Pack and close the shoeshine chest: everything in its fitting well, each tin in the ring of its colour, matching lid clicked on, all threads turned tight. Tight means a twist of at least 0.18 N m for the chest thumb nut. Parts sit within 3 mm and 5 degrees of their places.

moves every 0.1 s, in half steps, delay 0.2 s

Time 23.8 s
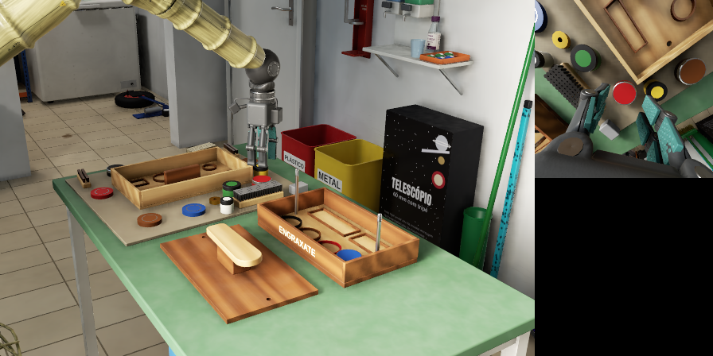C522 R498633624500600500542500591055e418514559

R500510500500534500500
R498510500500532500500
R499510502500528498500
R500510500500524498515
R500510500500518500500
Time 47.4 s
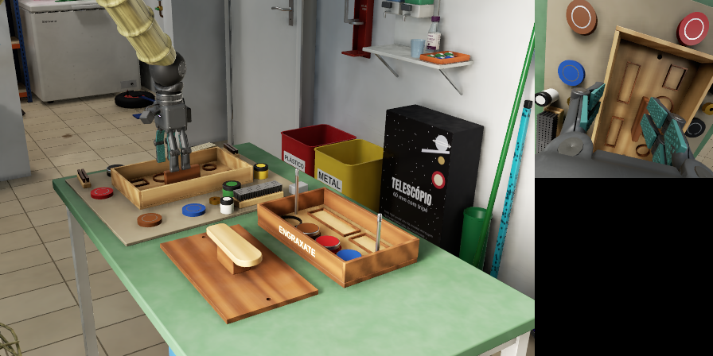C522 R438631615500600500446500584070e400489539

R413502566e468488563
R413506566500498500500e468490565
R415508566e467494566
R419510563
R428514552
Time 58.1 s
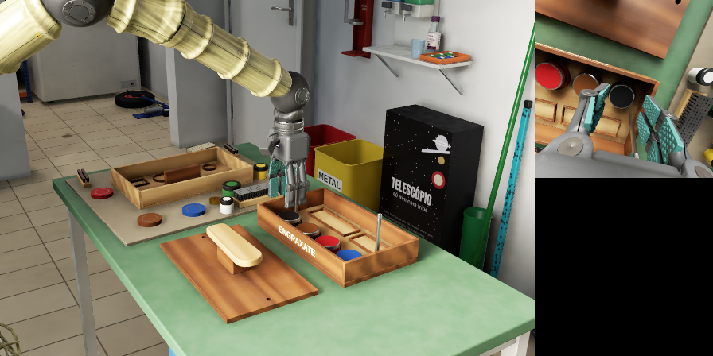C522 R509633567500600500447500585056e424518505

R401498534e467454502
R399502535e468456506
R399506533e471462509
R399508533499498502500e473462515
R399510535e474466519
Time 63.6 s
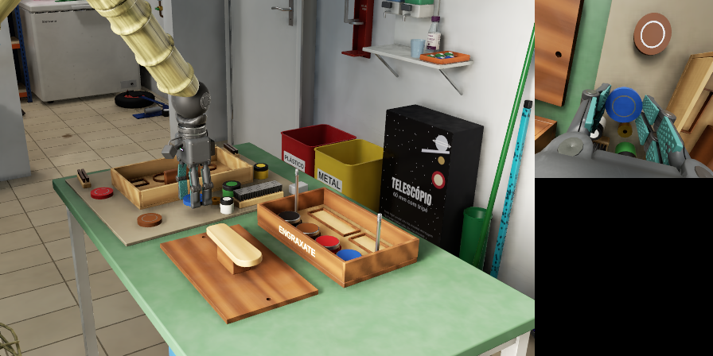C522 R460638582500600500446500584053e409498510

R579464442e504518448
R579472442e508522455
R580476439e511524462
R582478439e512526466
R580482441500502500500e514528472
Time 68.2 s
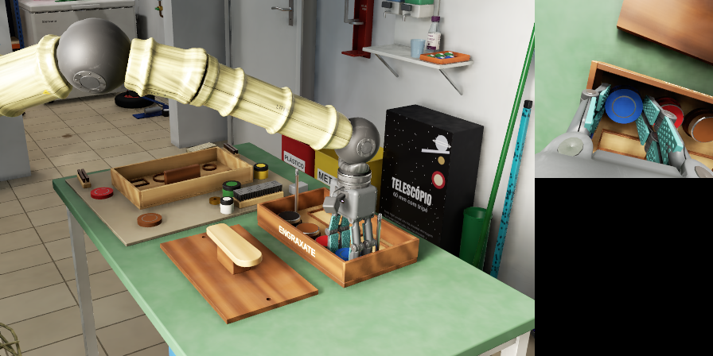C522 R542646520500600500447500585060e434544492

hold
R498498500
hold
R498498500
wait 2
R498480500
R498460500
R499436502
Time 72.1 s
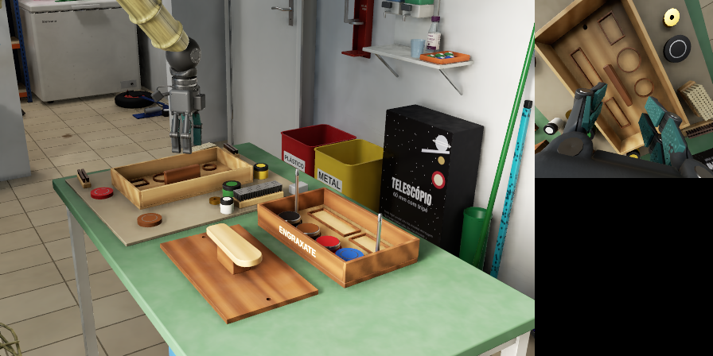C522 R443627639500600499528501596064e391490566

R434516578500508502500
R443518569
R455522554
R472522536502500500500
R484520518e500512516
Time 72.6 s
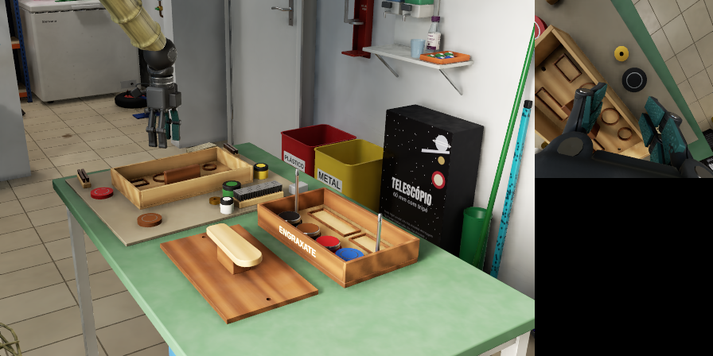C522 R427632658500600499533501594064e383492583

R494512508e505508505
Re504502499
hold
hold
R500512498
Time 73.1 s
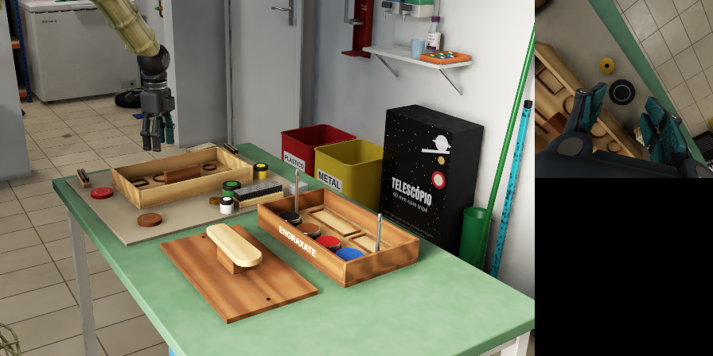C522 R425635661500600500533500594064e383494585

R499524496
R497538497
R497546497
R497544497
R498538499
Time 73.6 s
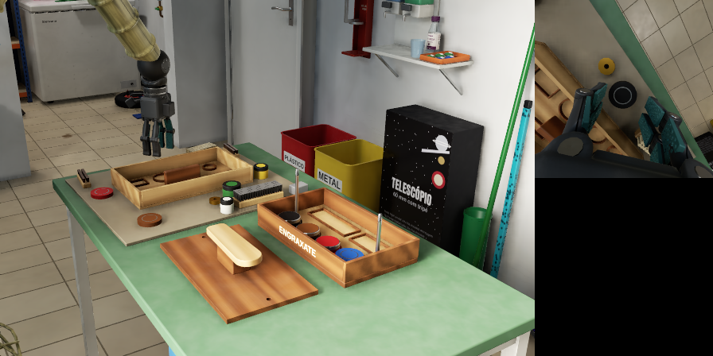C522 R424642660500600500533500594064e384497588

R498526499
R500516500
R500506500
hold
R500500500500502500460
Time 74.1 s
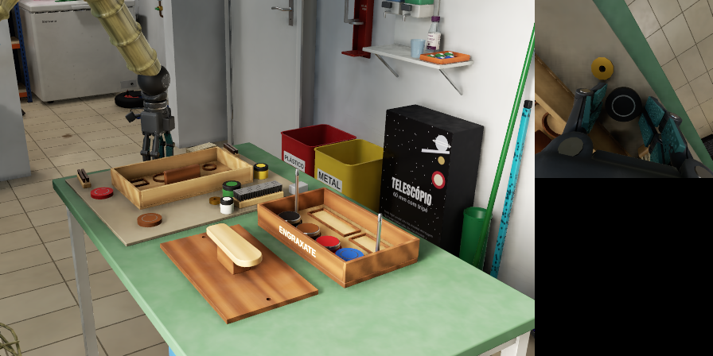C522 R424649660500600500533500594064e386500591

R500500500500502500460
R500500500500500500460
R500500498500500500490
R500500498500500500490
R500500500500500500490
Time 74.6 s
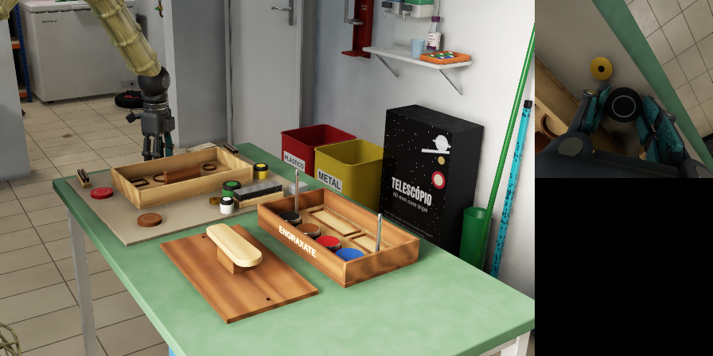C522 R424649660500600500534500594053e386500591

hold
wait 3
R498484500
R500466500e496484483
R501442498500498500500e492472469
R506424492e488464460
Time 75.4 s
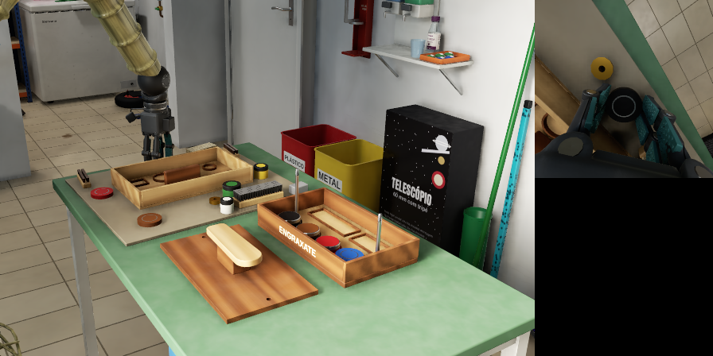C522 R424647660500600500534500594053e385498590

R519418477498494500500e494462448
R536420462498492500500
R553436446500488502500
R562454434500484502500
R567468428500480500500
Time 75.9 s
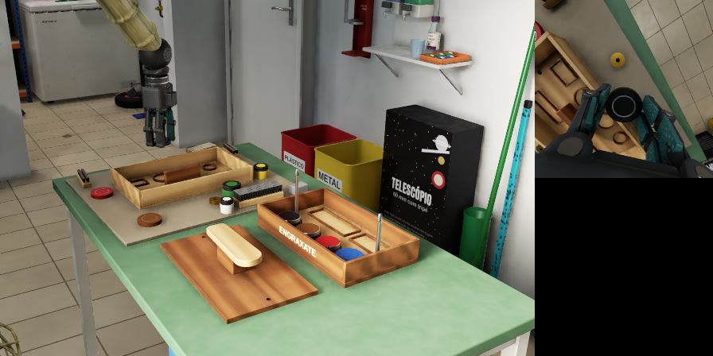C522 R432625652500600500527500596053e385489574

R567476428500476500500e539500425
R569482428500476500500e543506424
R570486425498476500500e542508426
R570488425498476499500e538510429
R569490428500476498500
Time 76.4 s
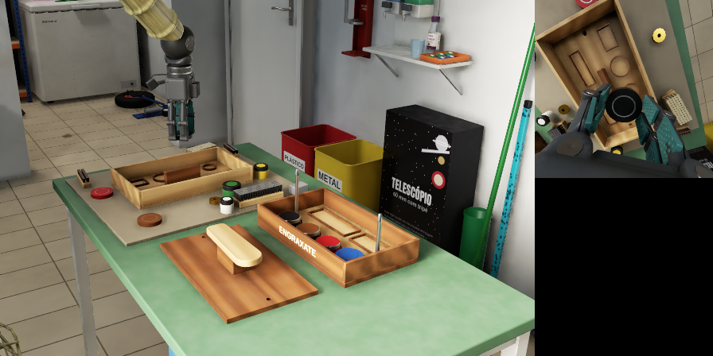C522 R451619631499600500506500600053e396489552

R569492428500476500500
R570494425500476500500
R570496425500474500500
R568494426500474500500e533526432
R568496426500476500500e531530433
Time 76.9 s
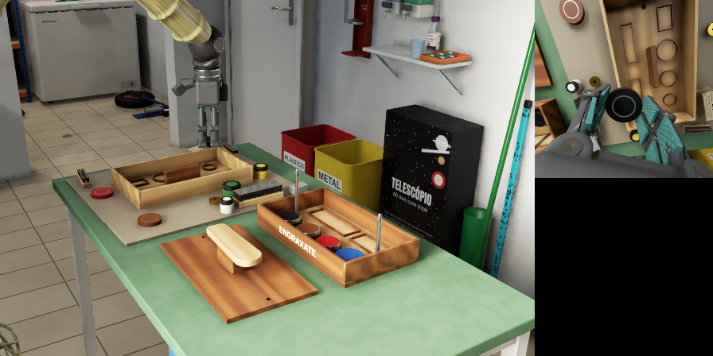C522 R470617611500600501482499598053e406494533

R572498425500476500500e530532437
R570500425500476498500e527532442
R570498425500476498500e525532442
R570498425500478500500e525534449
R570500425498480500500e524534453
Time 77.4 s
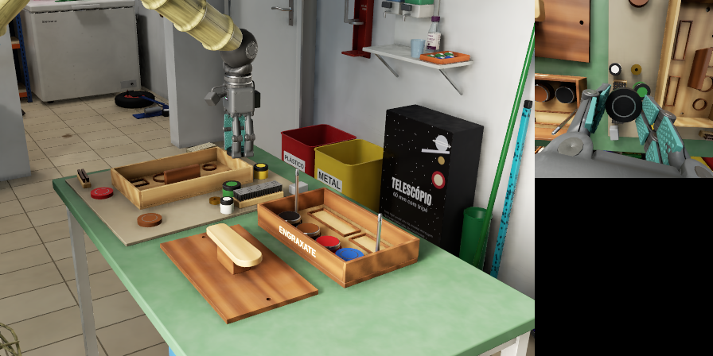C522 R490616590500600501460499592053e414503515

R569502428498484499500e521534458
R566502431500488498500
R557504439
R548504451500496500500
R531510468
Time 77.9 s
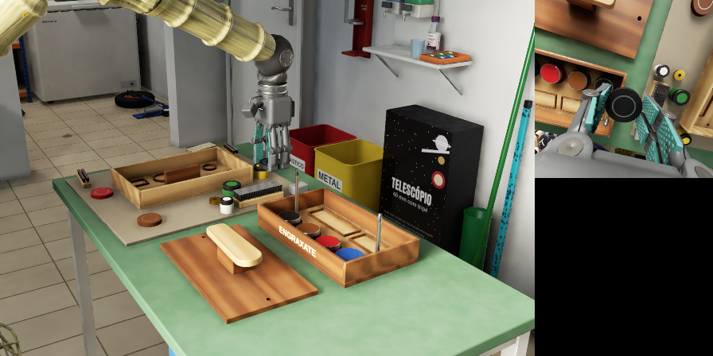C522 R507617571500600500448499585053e420512504

R516512482
R506506492
R502500500500500498500
hold
hold
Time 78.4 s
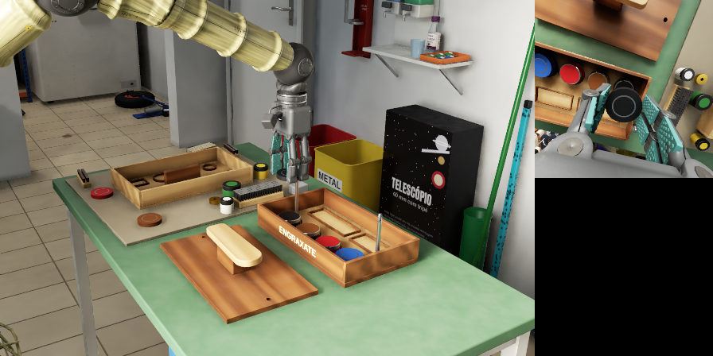C522 R513619564500600500447500585053e422515503

R499514502
R499534502
R499558504e517526504
R501574506e522534507
R501576504e523532509
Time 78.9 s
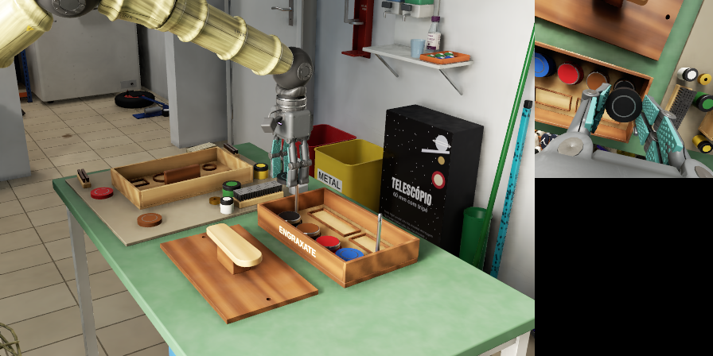C522 R513624565500600500447500585053e424518503

R499568502e518528508
R498550500
R498532500
R498520500
R498516500
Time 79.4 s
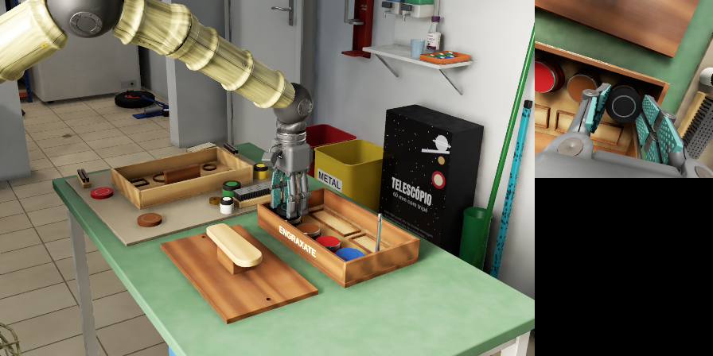C522 R514642565500600500447500585053e428525506

R498514500
R498516500
R500522500
R500526500
R500526500
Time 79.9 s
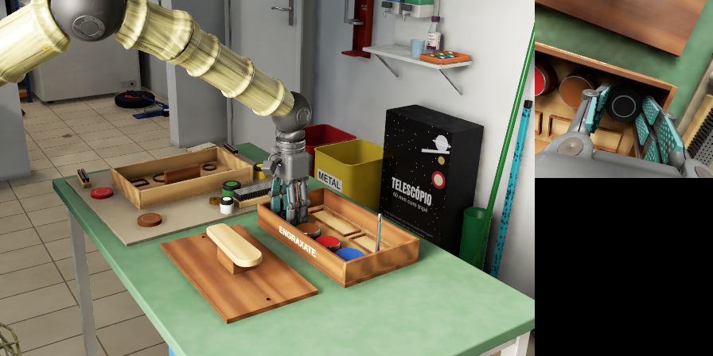C522 R513645566501600500447500585053e429526507

R498524500
hold
hold
R498512500
R498502500500500502510
R498500500500500502507
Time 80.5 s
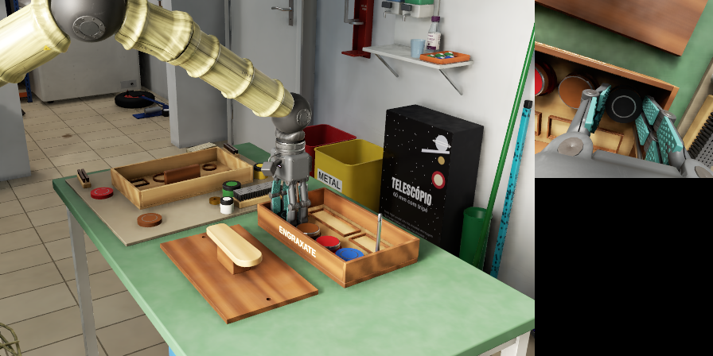C522 R514645566501600500447500585053e429526507

R498498500
hold
hold
R499498502
hold
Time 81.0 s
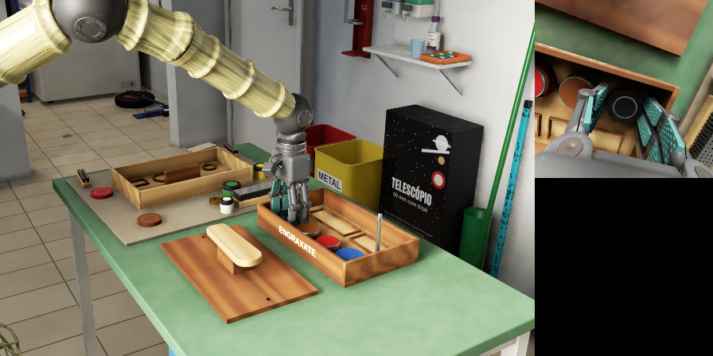C522 R514646565500600500447500585060e429526506

R498498500
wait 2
R499482502
R499466502e492488492
R498450500e489482488
R496448499e486476491
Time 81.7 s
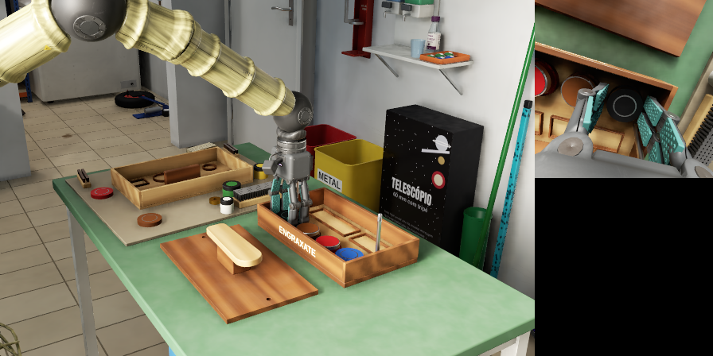C522 R514642565500600500447500585060e428525506

R482458502e483474490
R462474505
R437488503
R417498504500500500514
R404504505e467458481
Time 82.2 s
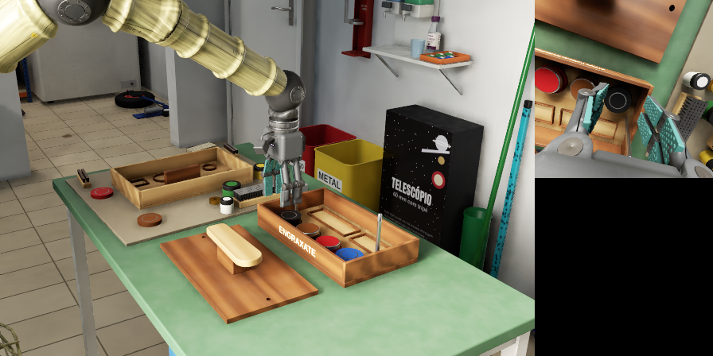C522 R505633566500600500447500585060e422516502

R401508506498500500500e467460483
R399510506e468462487
R397510508
R401510506500498502500
R399512506
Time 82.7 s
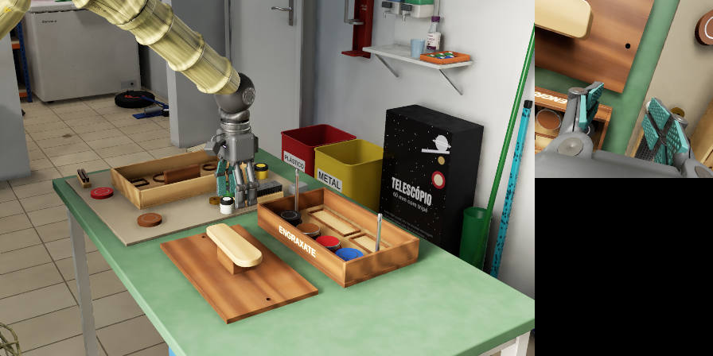C522 R476636568501600500447500585074e413505498

R399512506e470466503
R401512508e471468507
R401512508e470468513
R405512507e471470517
R417510506e476474518
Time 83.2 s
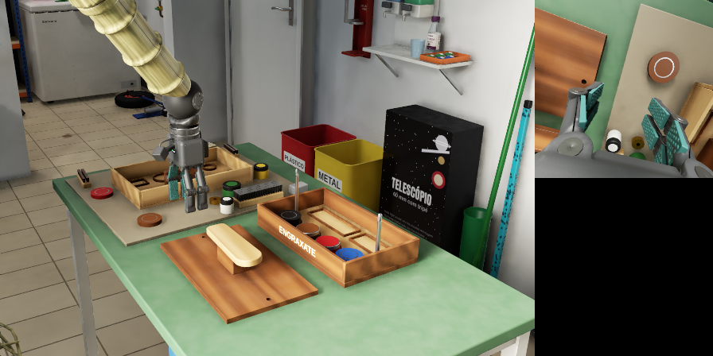C522 R448639570500600500446500584074e404495500

R431510504e481480517
R451506504500500500500e489486513
R469504501e494492508
R486502501
hold
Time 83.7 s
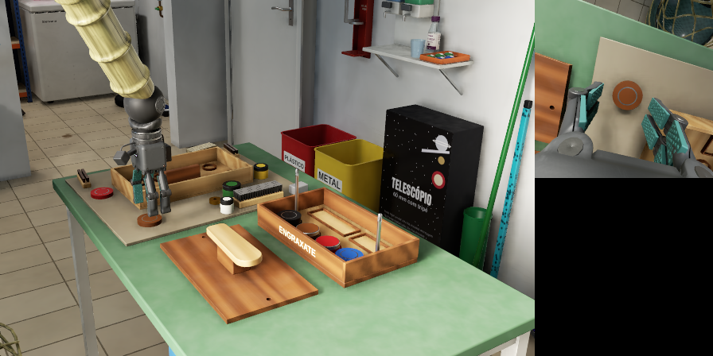C522 R434641570500600500446500584074e399489505

hold
R498510500
R499522502
R499530502
R500530502
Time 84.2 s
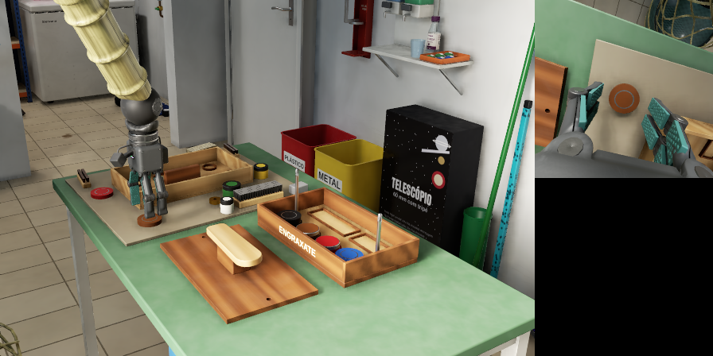C522 R433645571500600500446500584074e400490507

R498522500
R498514500
R500508500
hold
hold
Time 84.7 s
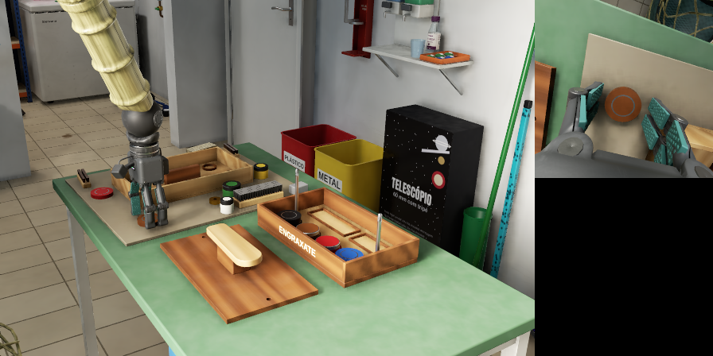C522 R433649571500600500446500584074e403491511

R500498500500498500460
R500498500498498500460
R500500500498500500460
R498500500500500500460
R498500500500500500490
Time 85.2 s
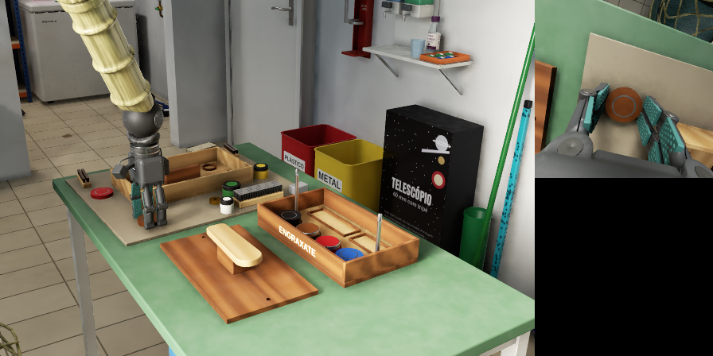C522 R433649571500600500446500584054e403492512

R500500500500500500490
R500500502500500500490
hold
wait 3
R502486500
R510470498e488496468
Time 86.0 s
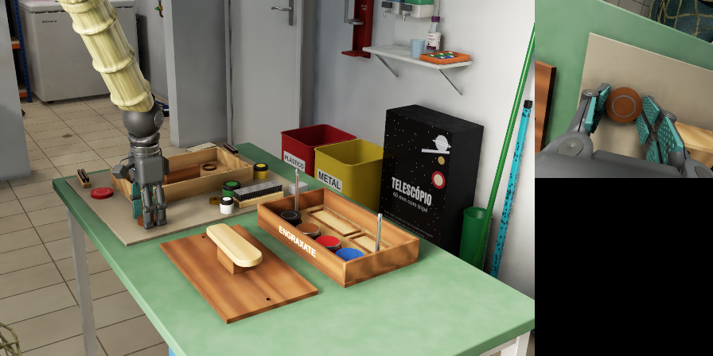C522 R433649571500600500446500584054e403492512

R535464492e495506454
R565470486e507516451
R588474483e517526451
R600476480e521530458
R602478477e523532466
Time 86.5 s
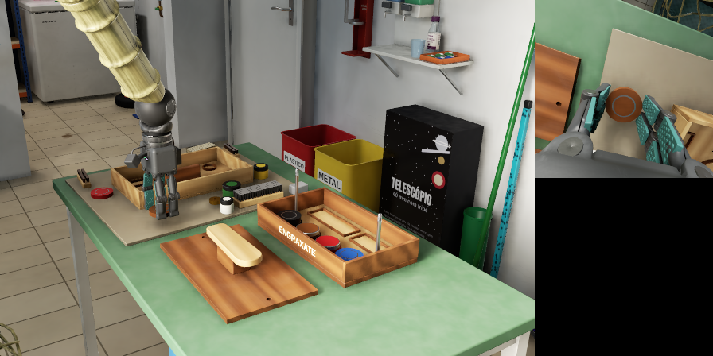C522 R449640567499600500445500584054e403494500

R603478477500502498500e523532474
R608480478
R608482478
R606480478
R604480479e529538493
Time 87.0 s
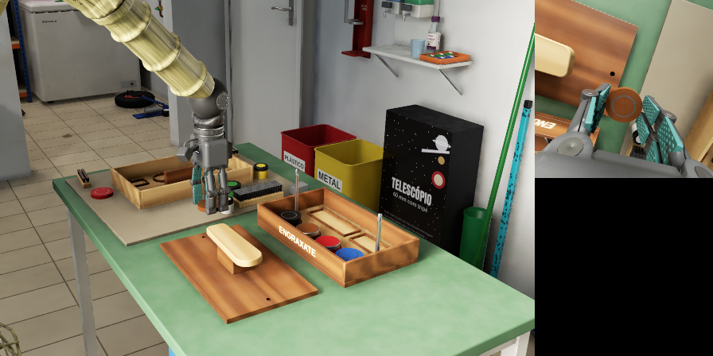C522 R479635560499600500446500584054e410504493

R604482479
R605486477
R606484478501502498500
R602484481
R588490483e533542517
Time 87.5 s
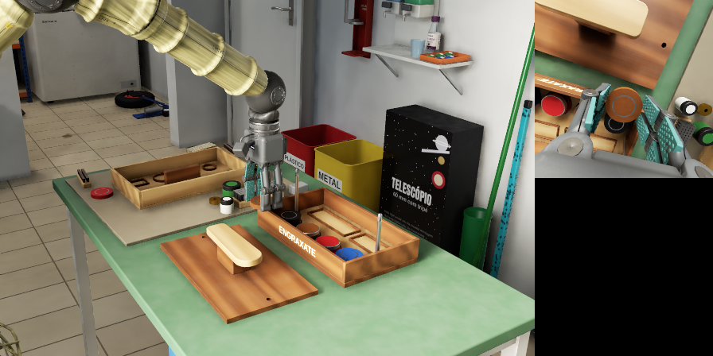C522 R508630554499600500447499585054e419515494

R575496486e531540517
R551504490
R532508496
hold
R502502501500500500500
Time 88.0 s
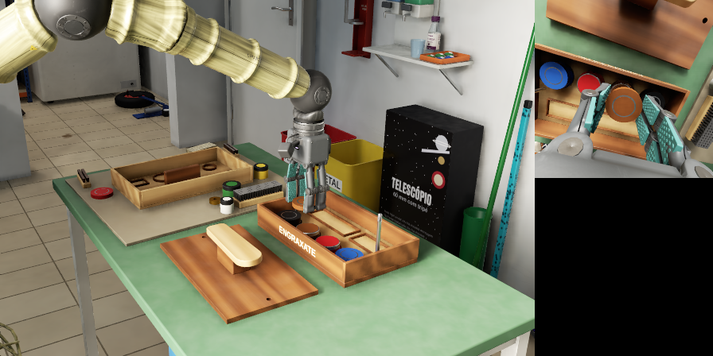C522 R523630550500600500447500585054e426524498

hold
hold
R498512500
R496528499
R496544499
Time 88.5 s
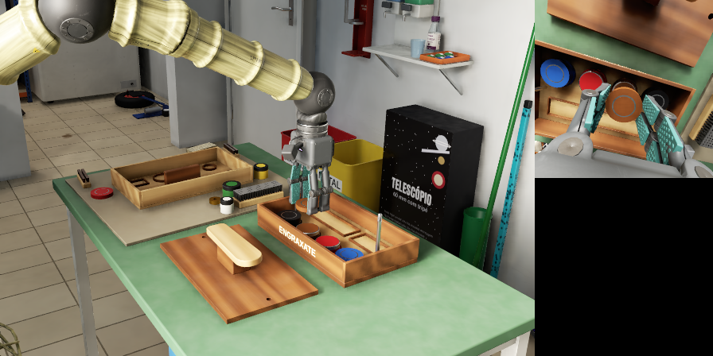C522 R523632550500600500447500585054e427525498

R498548499
R498542500
R499528502
R499516502
R498514500e505510497
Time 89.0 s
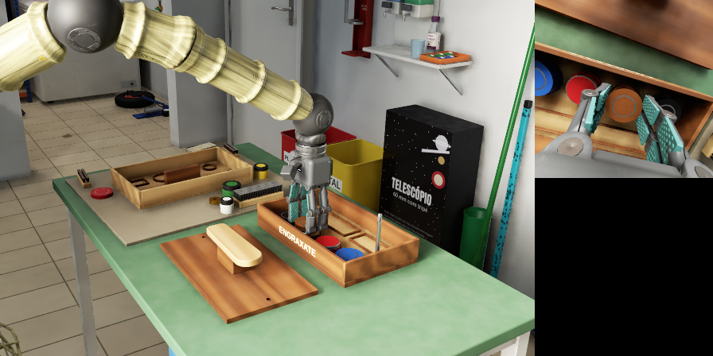C522 R523643550500600500447500585054e429529499

R498516500e505512497
R500518500e504510499
R500522500
R500526500
R500528500
